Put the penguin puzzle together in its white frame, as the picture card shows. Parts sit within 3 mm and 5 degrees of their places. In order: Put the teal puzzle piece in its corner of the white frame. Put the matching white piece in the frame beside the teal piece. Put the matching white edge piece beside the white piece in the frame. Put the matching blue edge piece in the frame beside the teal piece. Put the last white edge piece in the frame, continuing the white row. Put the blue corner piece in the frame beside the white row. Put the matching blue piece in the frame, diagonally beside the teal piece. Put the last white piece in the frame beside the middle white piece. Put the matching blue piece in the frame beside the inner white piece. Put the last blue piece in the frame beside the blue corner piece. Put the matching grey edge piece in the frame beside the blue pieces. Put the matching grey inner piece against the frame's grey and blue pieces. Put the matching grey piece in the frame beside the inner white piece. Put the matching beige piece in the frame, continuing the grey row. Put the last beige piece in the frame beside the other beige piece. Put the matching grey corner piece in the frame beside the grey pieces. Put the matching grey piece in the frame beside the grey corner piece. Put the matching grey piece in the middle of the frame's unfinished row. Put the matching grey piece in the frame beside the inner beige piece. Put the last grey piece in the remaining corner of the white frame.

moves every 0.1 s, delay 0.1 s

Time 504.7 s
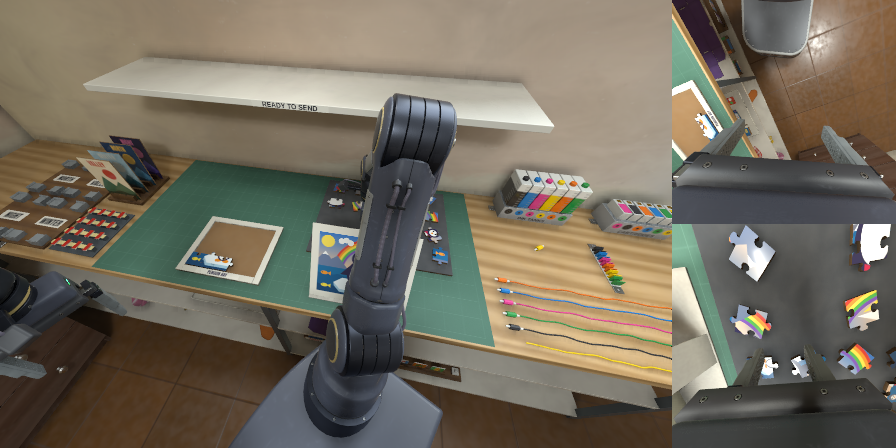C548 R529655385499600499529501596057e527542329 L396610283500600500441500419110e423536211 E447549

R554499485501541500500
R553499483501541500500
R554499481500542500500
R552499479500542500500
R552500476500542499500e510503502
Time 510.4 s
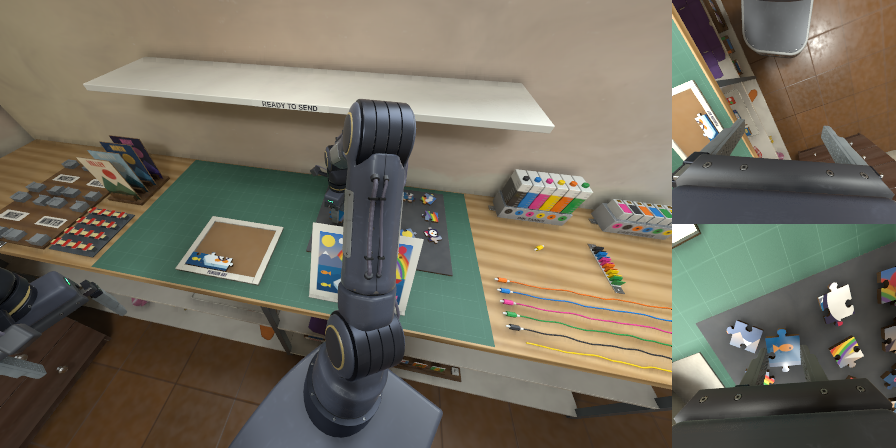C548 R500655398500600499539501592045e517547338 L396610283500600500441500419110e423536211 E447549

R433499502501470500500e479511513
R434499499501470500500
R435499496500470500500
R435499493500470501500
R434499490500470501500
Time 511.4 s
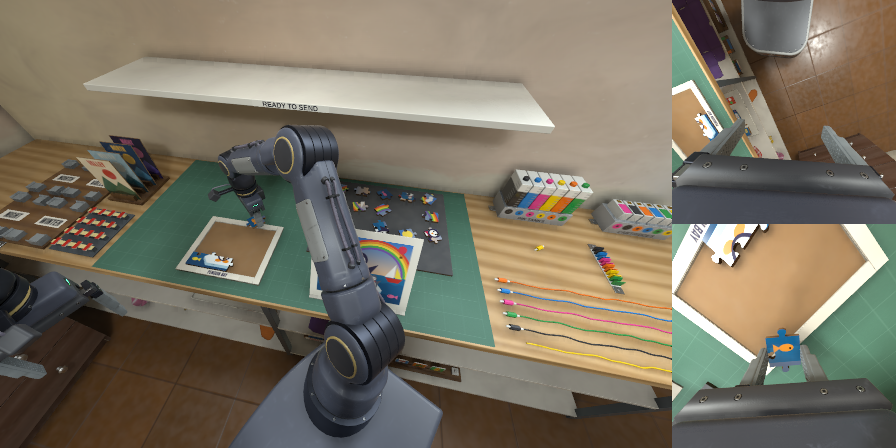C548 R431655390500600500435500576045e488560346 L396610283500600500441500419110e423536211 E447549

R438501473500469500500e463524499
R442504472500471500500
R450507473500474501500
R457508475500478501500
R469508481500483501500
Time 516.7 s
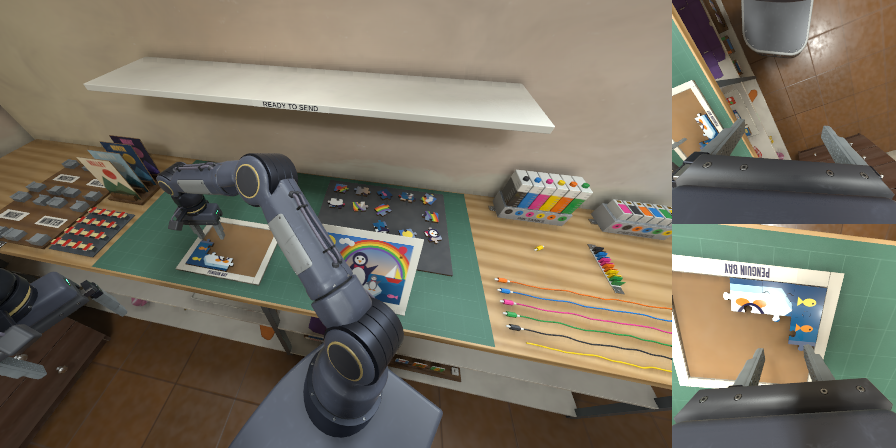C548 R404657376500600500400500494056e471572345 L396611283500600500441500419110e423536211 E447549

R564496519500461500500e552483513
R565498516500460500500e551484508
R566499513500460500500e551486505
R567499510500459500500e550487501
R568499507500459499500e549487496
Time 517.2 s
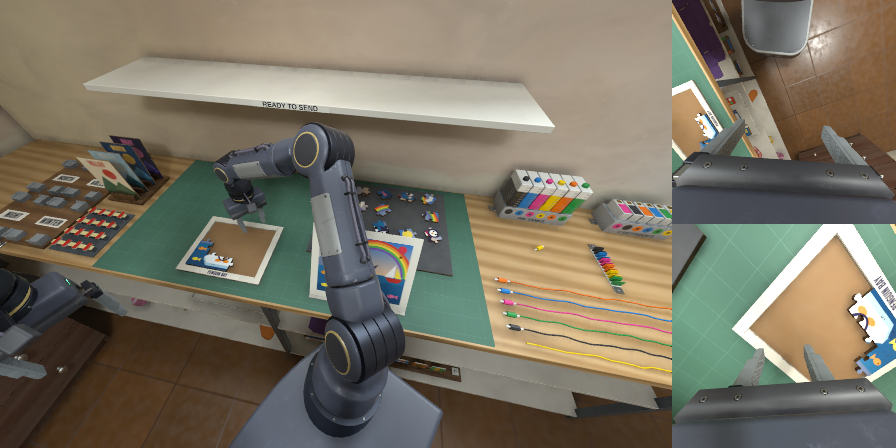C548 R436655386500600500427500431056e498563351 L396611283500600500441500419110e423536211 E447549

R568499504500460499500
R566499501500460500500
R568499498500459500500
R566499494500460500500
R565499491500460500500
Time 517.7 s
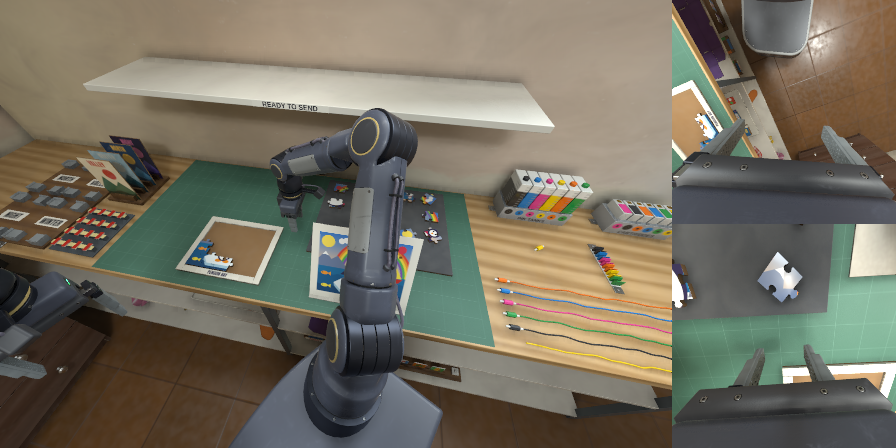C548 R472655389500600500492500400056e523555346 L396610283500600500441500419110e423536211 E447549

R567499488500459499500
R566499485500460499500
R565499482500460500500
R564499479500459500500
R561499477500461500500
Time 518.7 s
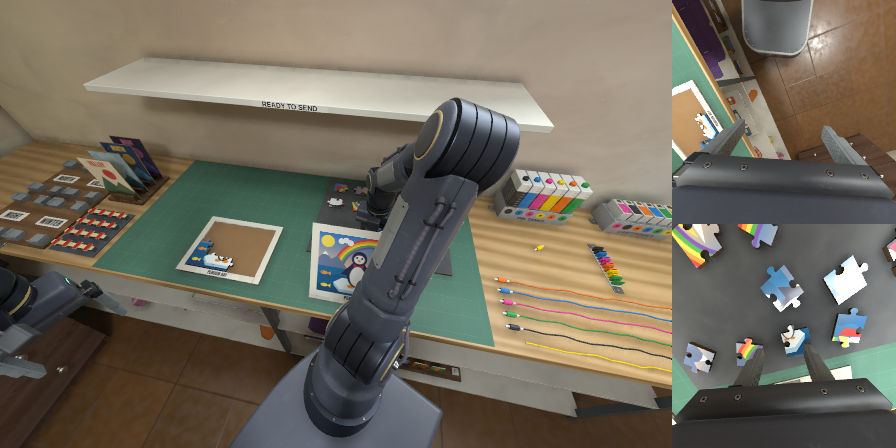C548 R531655373500600500594500466056e539540319 L395611283500600500441500419110e423536212 E447549

R506499495
hold
R501499499500500500500
hold
hold
R500505498500499500500e507504503
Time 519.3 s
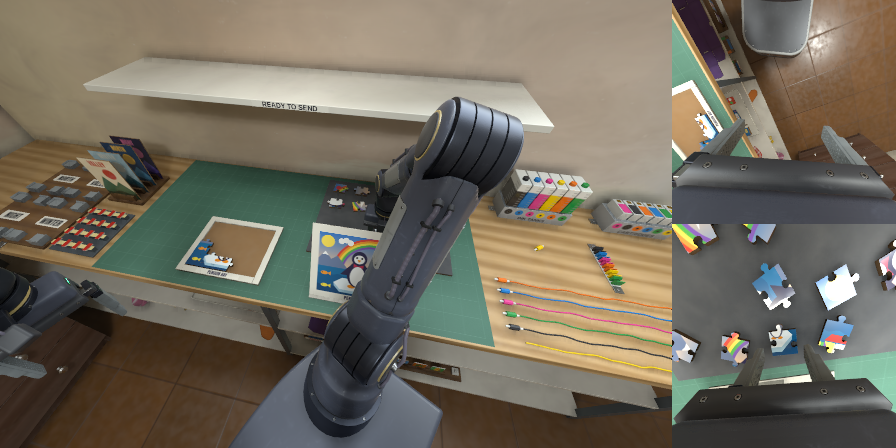C548 R535655371500600500597500474056e539539317 L395611283500600500441500419110e423536212 E447549

R500511498500498500500
R501515499500498500500
R501515499
R501513499
R500511499
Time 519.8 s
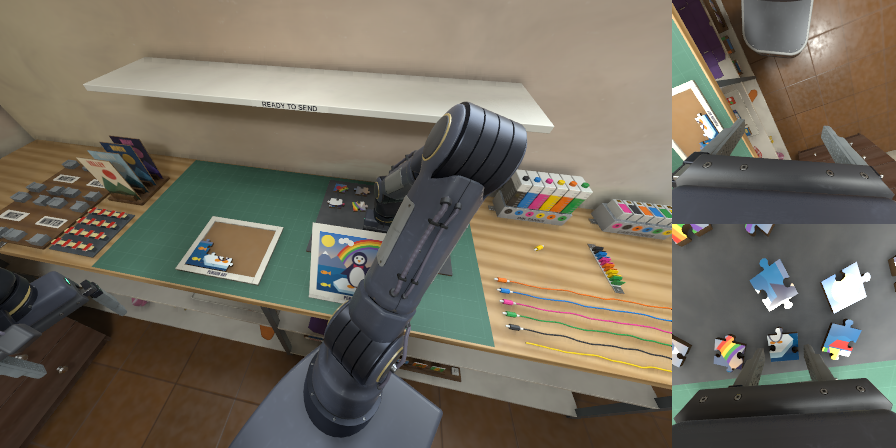C548 R535661371500600500597500477056e543542321 L395610283500600500441500419110e423536212 E447549

R500507499
hold
R501500499
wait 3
R500499499500499500460
R500499499500499500460
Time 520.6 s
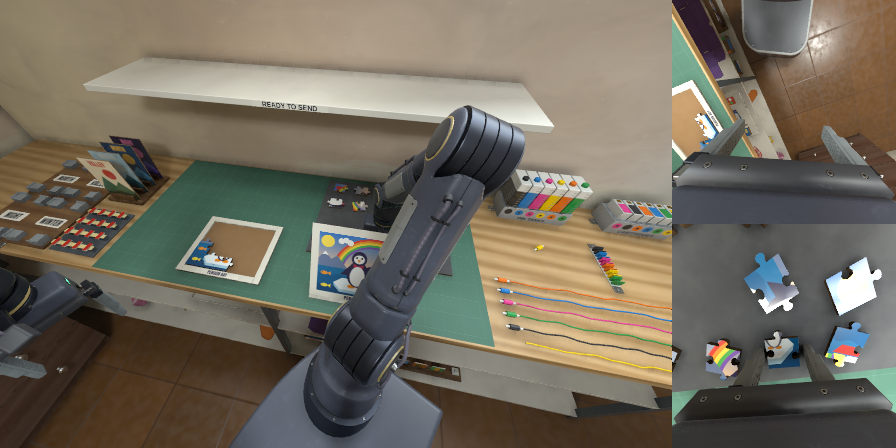C548 R535665371500600500597500477056e545544323 L395610283500600500441500419110e423536212 E447549

R500499499501500500460
hold
R500499498500500500460
R500499498500500500490
R500496499500500500490
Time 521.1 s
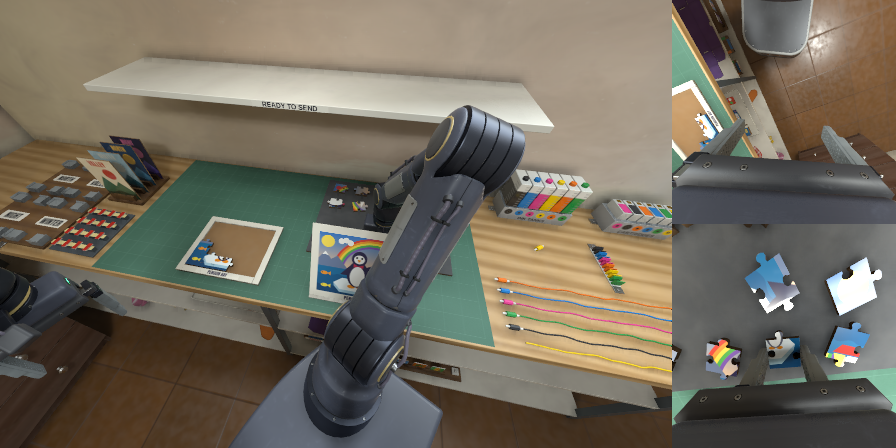C548 R535664371500600500597500477045e545544323 L395610283500600500441500419110e423536212 E447549

R499490499500500500490
R494484501
R485481503
R472482506
R458485508500499500500
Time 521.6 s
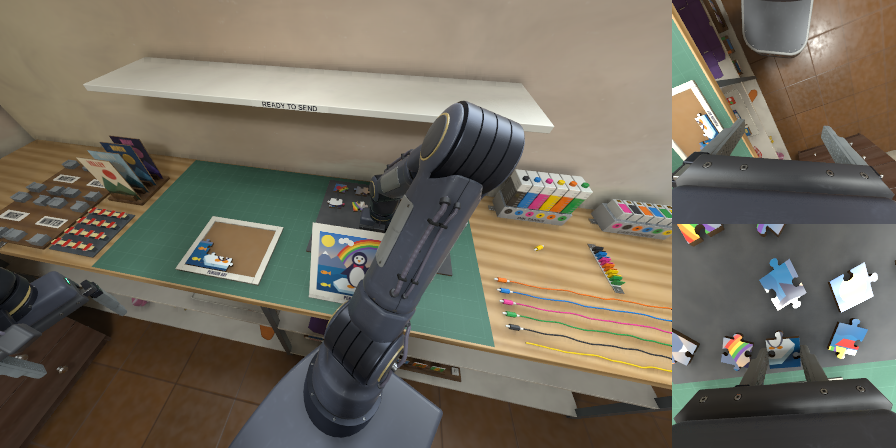C548 R531658372500600500597500477045e542542321 L395610283500600500441500419110e423536212 E447549

R447490509
R440495507
R437497505
R435498502500499501500
R435499498e490517530
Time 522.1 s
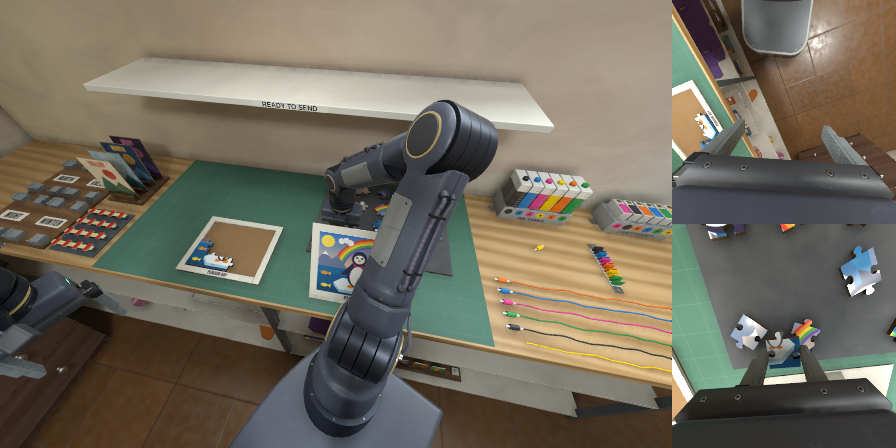C548 R502655376500600500598499478045e539544328 L395611283500600500441500419110e423536212 E447549

R435499495e486518531
R436499491501499500500
R436499488
R436499485
R437499482
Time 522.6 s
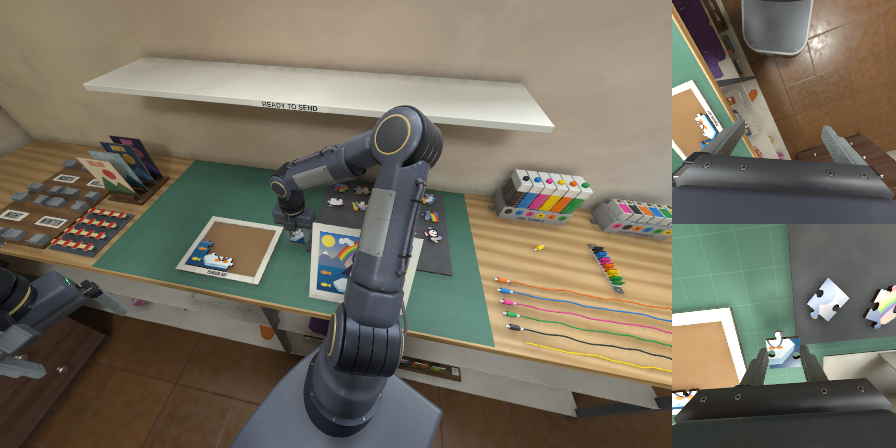C548 R468655372500600500598500480045e530553343 L396610283500600500441500419110e423536211 E447549

R439500479500499501500
R440501476
R444504474
R448506473500499500500e458518511
R459508477
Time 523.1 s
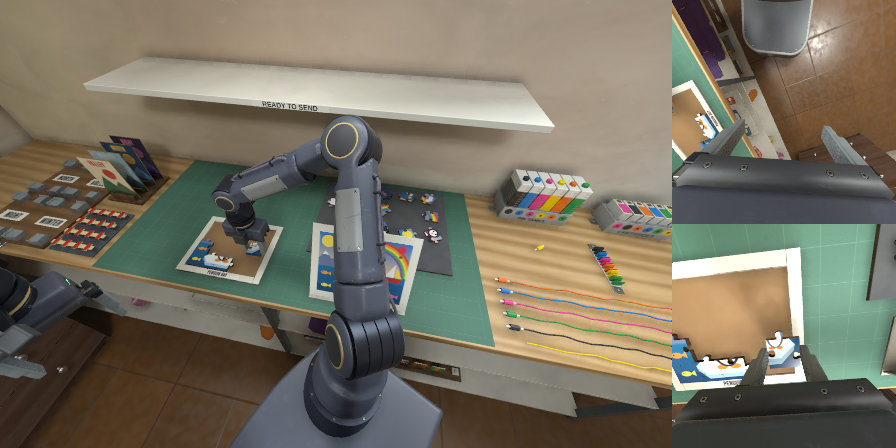C548 R437656360500600500598500481045e509561352 L396610283500600500441500419110e423536211 E447549

R470509482
R480508486
R489505491
R495502496
hold
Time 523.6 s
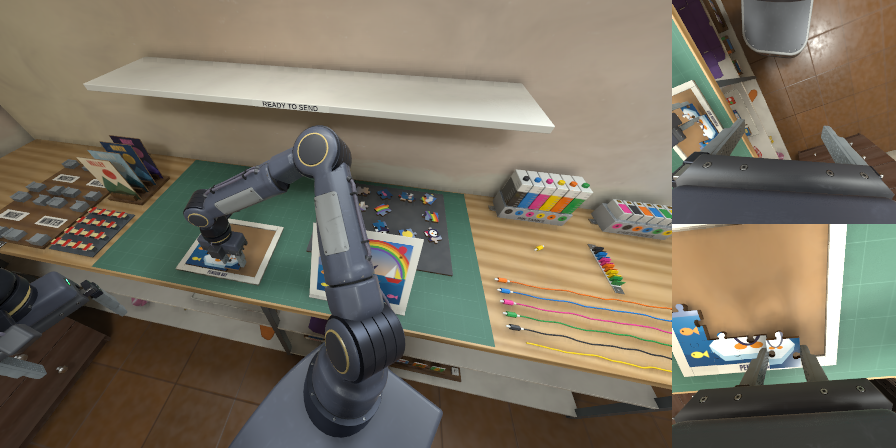C548 R425660352500600500598500482045e495567354 L396610283500600500441500419110e423536211 E447549

hold
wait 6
R501501500
R501504501
R501508500
R500509499
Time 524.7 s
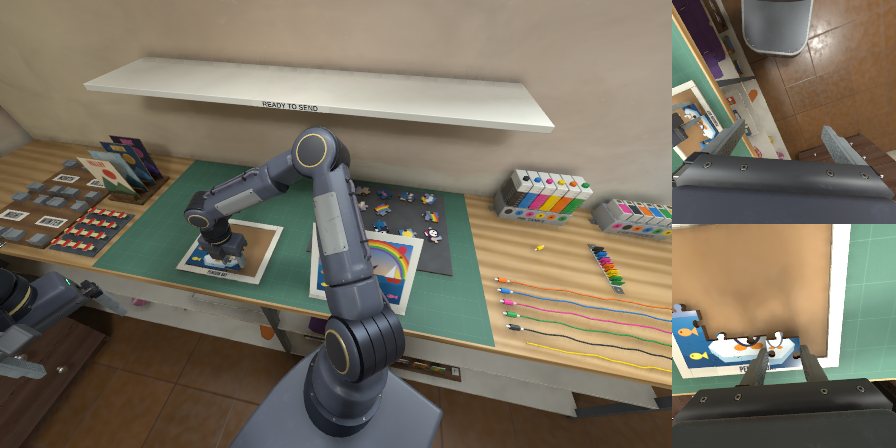C548 R425662353500600500598500482045e495567354 L396610283500600500441500419110e423536211 E447549

R500506499
hold
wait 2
R501500499500499500511
hold
hold
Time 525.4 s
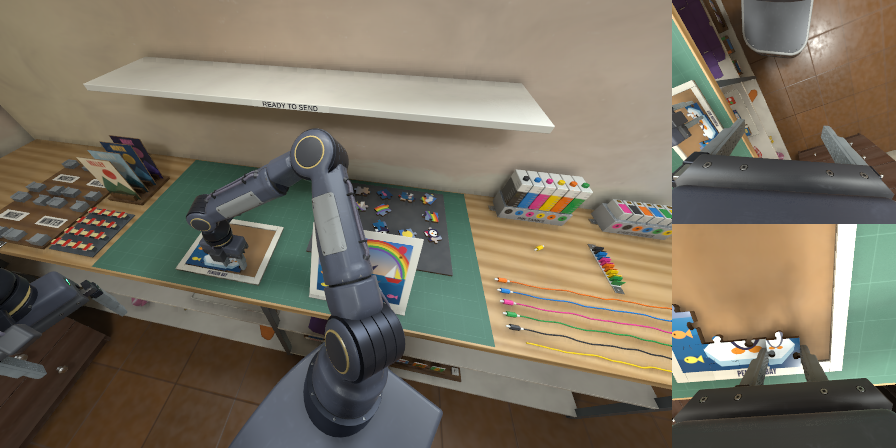C548 R425664353500600500598500482045e494569355 L396610283500600500441500419110e423536211 E447549

hold
R500499500
hold
R500496499
R501490500500501500500
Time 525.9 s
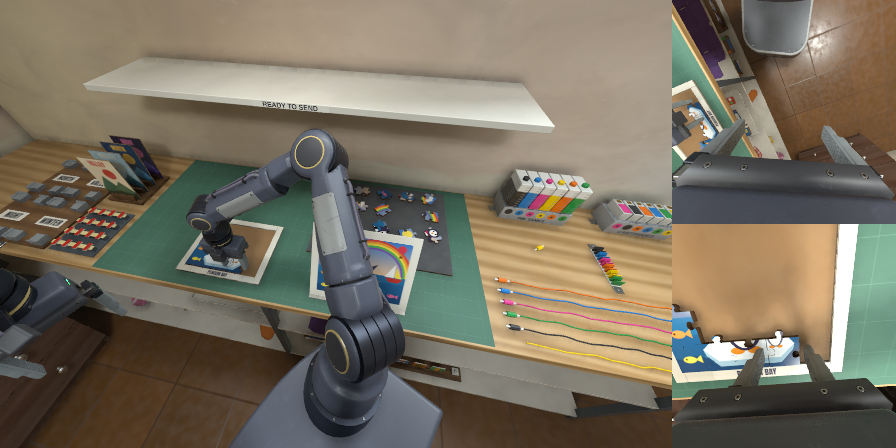C548 R424664353500600500598500482056e494569355 L396610283500600500441500419110e423536211 E447549

R503485505500503500500
R506483514500507500500
R512484526500513500500
R519487539500520500500
R526491548501525500500e521499504
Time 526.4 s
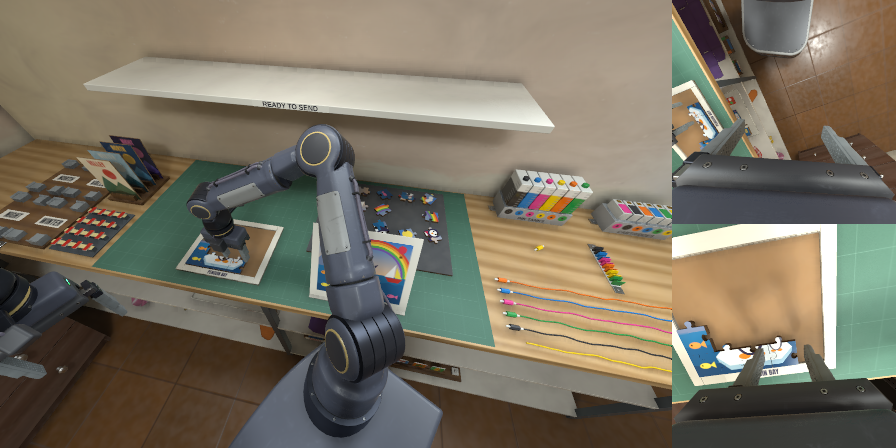C548 R427657359500600500596500472056e498566354 L396610283500600500441500419110e423536211 E447549

R531495554501528500500
R535497553500529500500
R539499552500530500500
R542499549500529500500
R544499546501529500500
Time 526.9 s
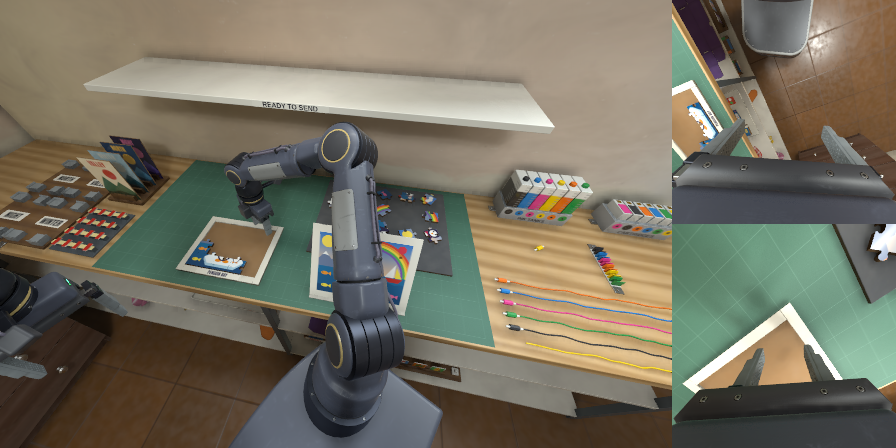C548 R443655386500600500571500429056e508566355 L396611283500600500441500419110e423536211 E447549

R546499543501529500500
R550499542501530500500
R552499539500529500500e519507504
R555499537500530500500e520508504
R557500533500530500500e518508503
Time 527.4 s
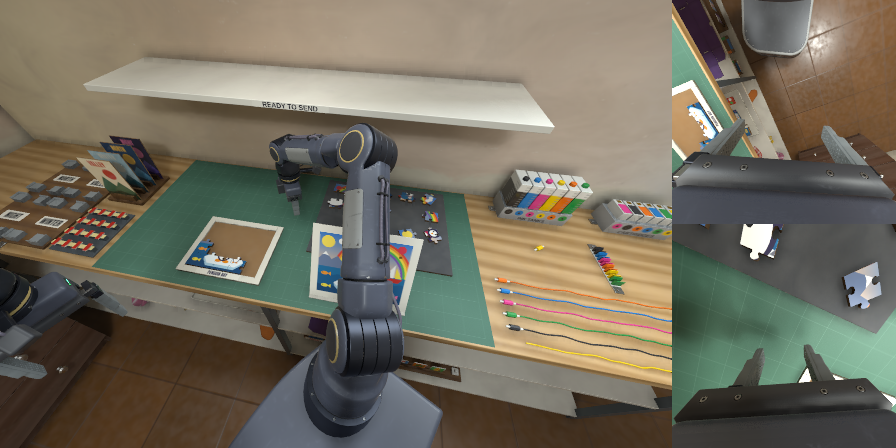C548 R467655410500600500525500403056e517567357 L396611283500600500441500419110e423536211 E447549

R557499530501530500500e516507503
R558498527501530500500
R561498524500530500500
R562499521500529499500
R562500518500529499500
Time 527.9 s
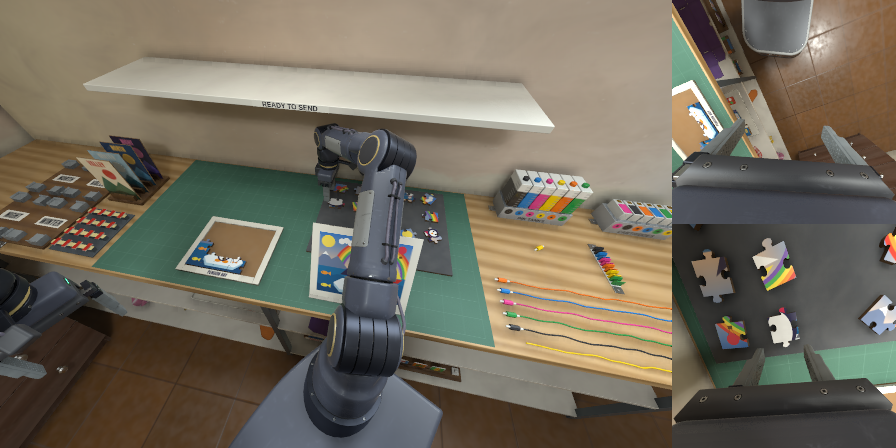C548 R497655426500600500471500404056e527571358 L396610283500600500441500419110e423536211 E447549

R563499514500529500500
R565499512501530500500
R562498508501529500500
R557499505500526500500
R548499503500521500500
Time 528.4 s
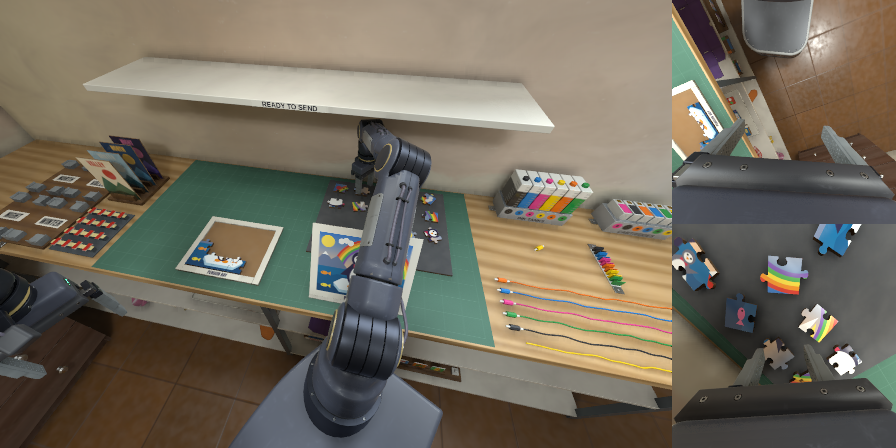C548 R530655434500600500426500432056e536576358 L396610283500600500441500419110e423536211 E447549

R537499501500517499500
R524499499500511499500
R513498499500506500500
R507499499500503500500
hold
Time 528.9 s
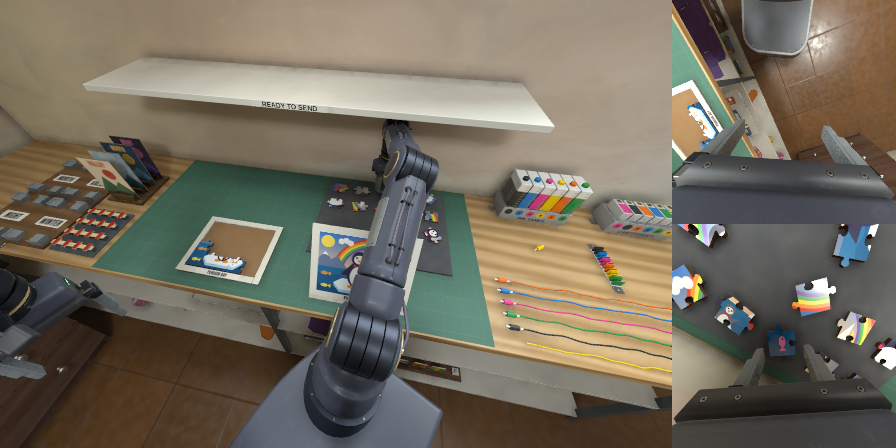C548 R547655436500600500411500455056e540580359 L395610283500600500441500419110e423536211 E447549

hold
hold
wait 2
R500498498
hold
hold
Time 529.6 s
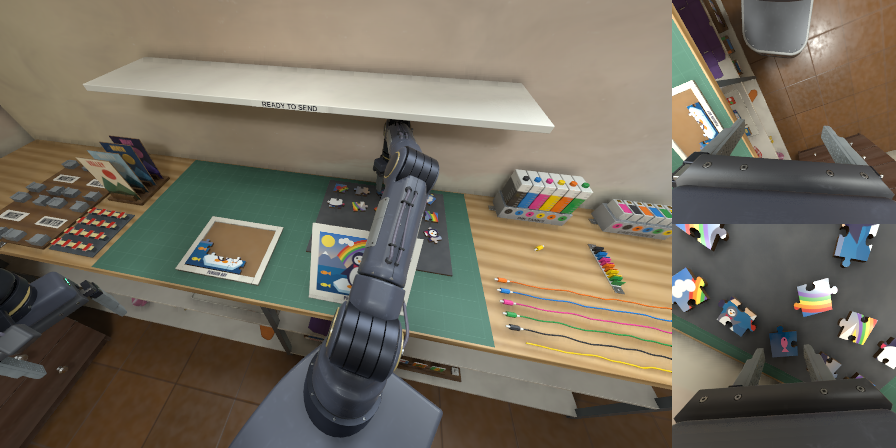C548 R547655435500600499410500455056e540580359 L395610283500600500441500419110e423536211 E447549

hold
R500504499
R500510500
R500515500
R500515500
R501513499
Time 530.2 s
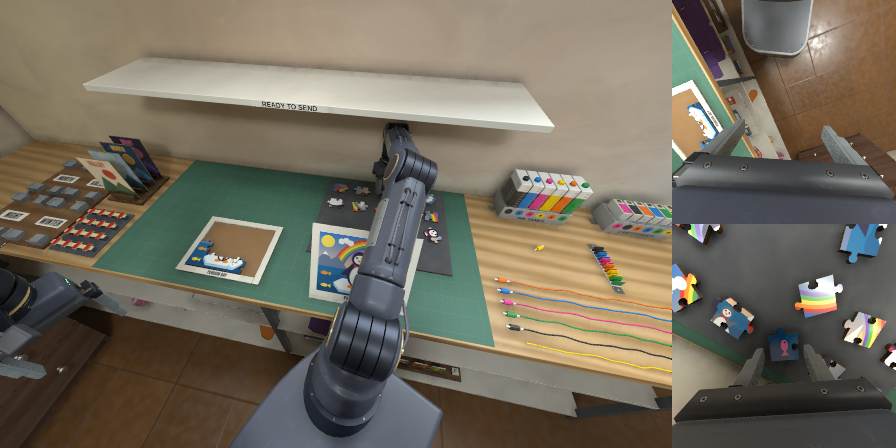C548 R547660436500600499410500455056e540582360 L395610283500600500441500419110e423536211 E447549

R501511499
R500506499
R500503498
hold
R500499499
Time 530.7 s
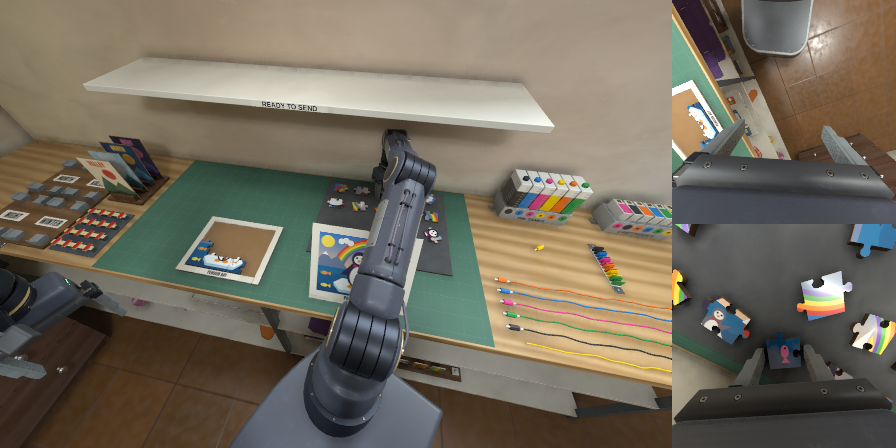C548 R547665436500600499410500455056e541585361 L395611283500600500441500419110e423536211 E447549

hold
hold
R500499498501500500460
R500499498501500500460
R501498499500500500460
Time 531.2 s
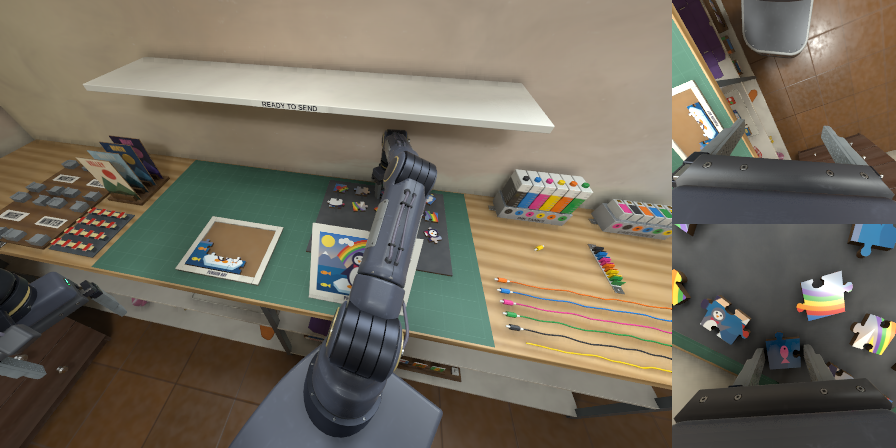C548 R547665436500600500410500455056e541584361 L395610283500600500441500419110e423536211 E447549

hold
R500499499500500500460
R500499499500500500490
R500498499500500500490
R499492499500500500490
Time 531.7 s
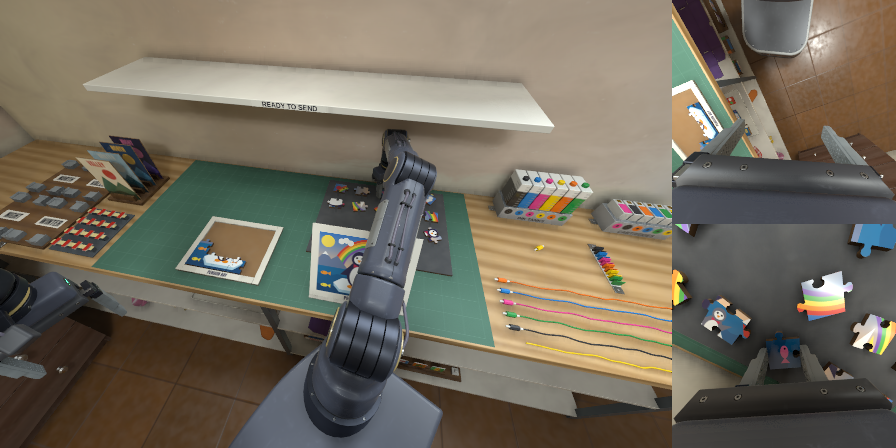C548 R547664436500600499410500455045e541585361 L395610283500600500441500419110e423536211 E447549

R497486499
R489481501
R479481503501501500500
R463484505500502500500e486497503
R450488506500502500500
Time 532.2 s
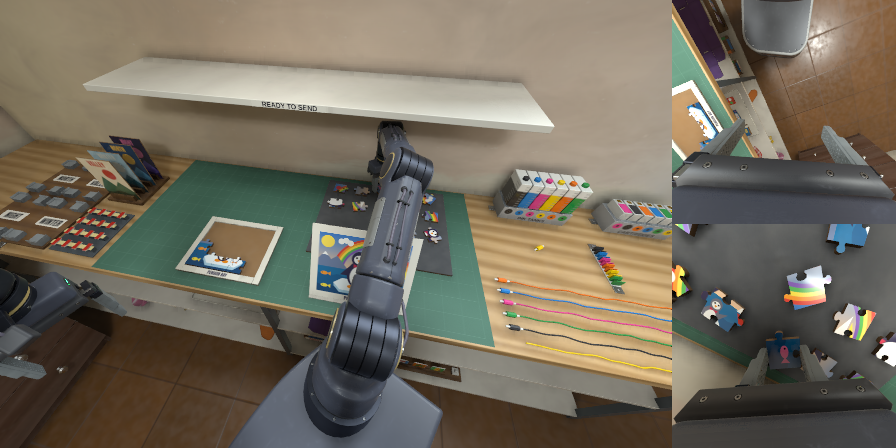C548 R541657437500600500410500456045e538582360 L395610283500600500441500419110e423536211 E447549

R440492506500504500500
R435495503500506500500
R435498499500508500500
R434499496500510501500
R436499493501512501500
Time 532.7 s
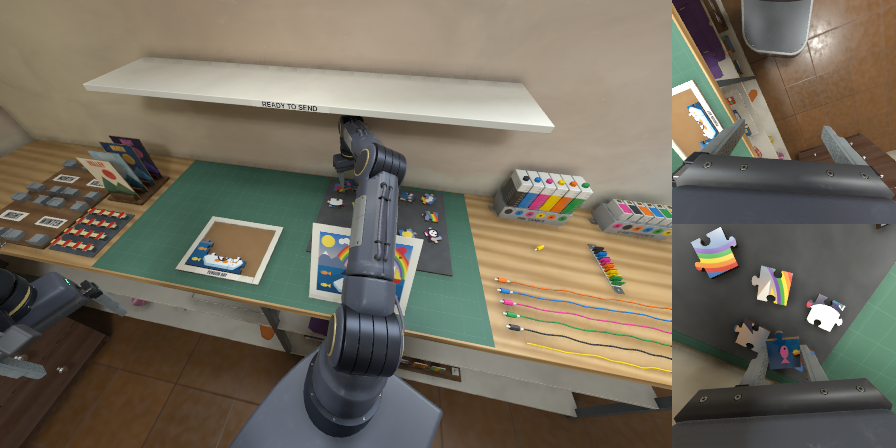C548 R509655439501600500406500466045e525581363 L396611283500600500441500419110e423536211 E447549

R435498489501514501500
R436498484500516500500
R436498479500518500500
R440499475500520500500
R442498471500522501500
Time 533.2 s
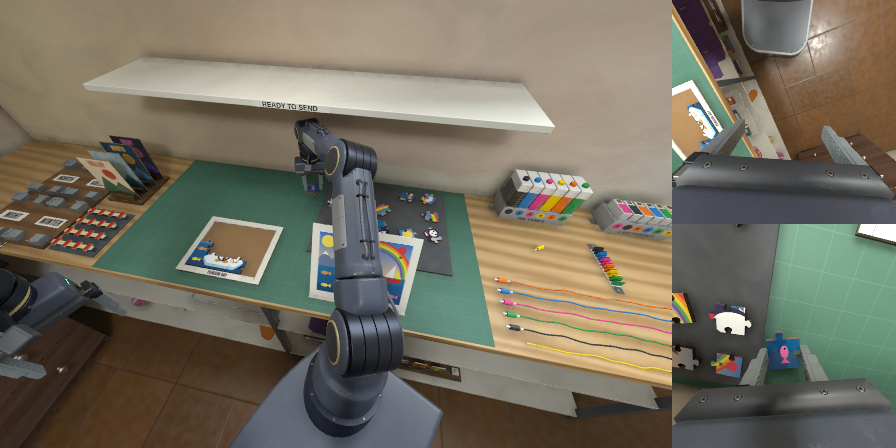C548 R475655431500600500400500494045e509578362 L396611283500600500441500419110e423536211 E447549

R444499465500524501500
R446499460500526500500e478486488
R452498455500528500500
R456498450500530500500
R462498446500532500500
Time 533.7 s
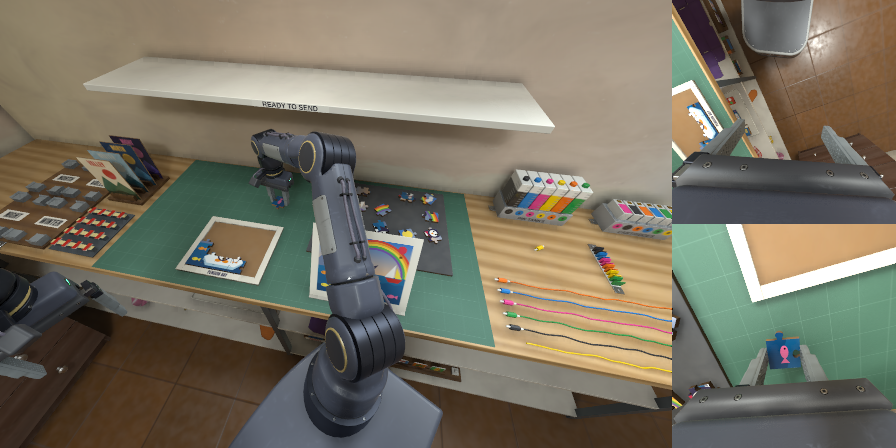C548 R448655411500600500408500539045e497570356 L396611283500600500441500419110e423536211 E447549

R467499442500535501500
R473499439500537501500
R480499438499538500500
R487500435499540500500e493477473
R494502434500541500500e495477472
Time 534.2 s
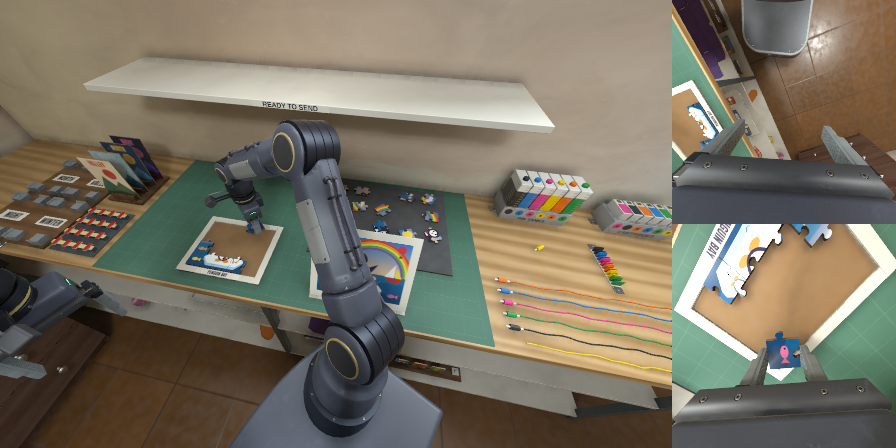C548 R434655380500600500450500587045e489557343 L396610283500600500441500419110e423536211 E447549

R500504440500539500500e496480474
R504507449499535500500
R506509460499529500500
R506509471500521500500
R504507482500513500500e492496488
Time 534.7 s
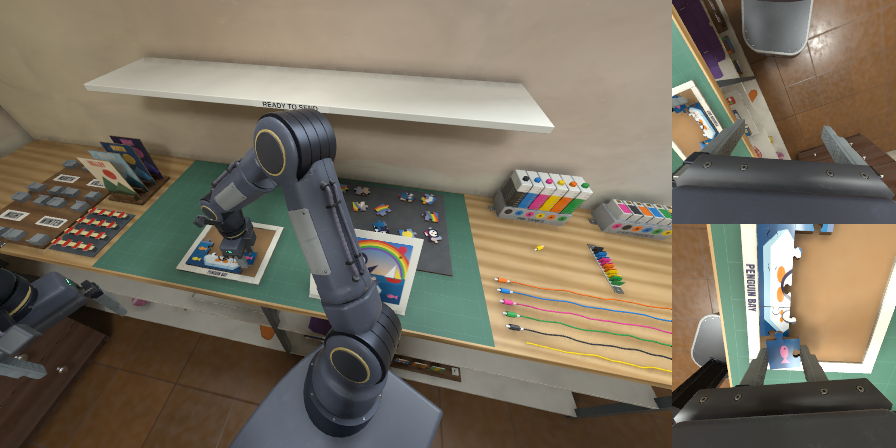C548 R435659354500600500509500600045e487547330 L396611283500600500441500419110e423536212 E447549

R502503491500507500500e492498491
R501501496
hold
hold
hold
hold
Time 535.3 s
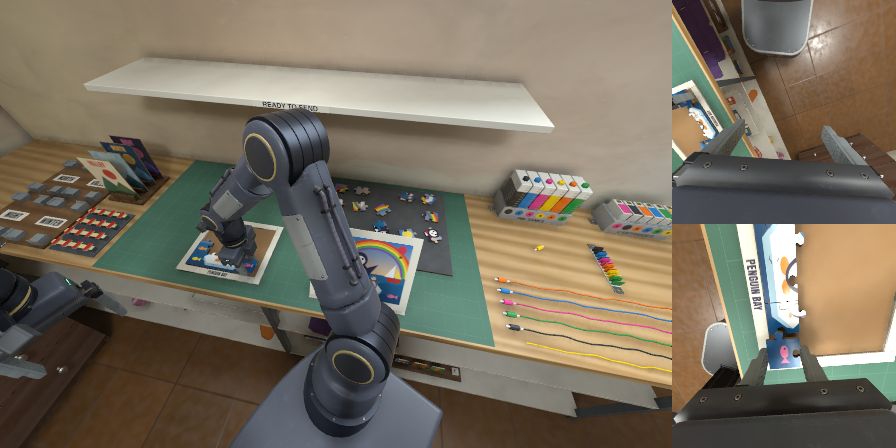C548 R436660350500600500518500598045e485545326 L396611283500600500441500419110e423536211 E447549

hold
R501499500
hold
R501500500
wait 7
R500501500
R500504501500501500500e493502498
R500508500e490503498
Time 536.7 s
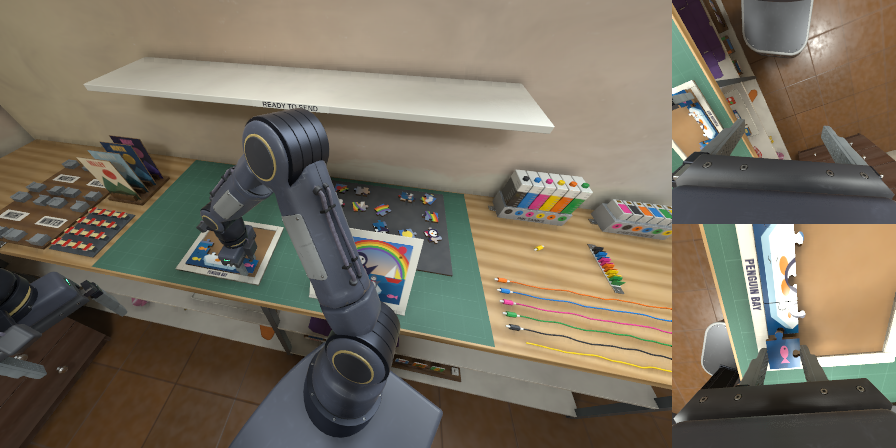C548 R436661351500600500518500598045e485546327 L396611283500600500441500419110e423536211 E447549

R500510499e489504498
R501508499e491504499
R501506500e492503498
hold
hold
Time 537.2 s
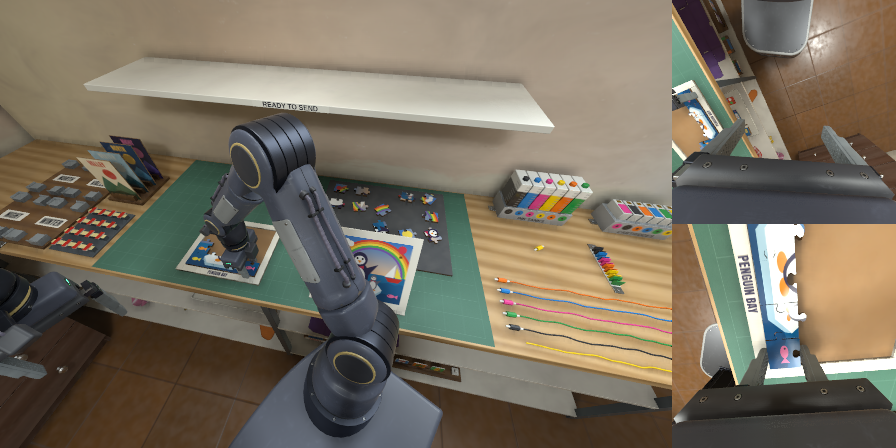C548 R435665351500600500519500598045e480547325 L396611283500600500441500419110e423536211 E447549

hold
R500499499500500500512
hold
hold
hold
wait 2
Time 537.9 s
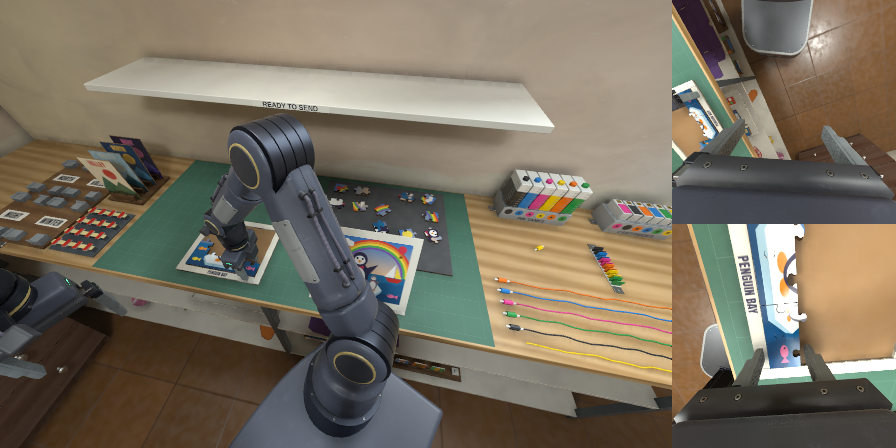C548 R435665351500600500519500598057e480547325 L396611283500600500441500419110e423536211 E447549

R501496500
R502490500e501495493
R506484503500502500500e505492490
R513481507500504500500
R525482514500508500500
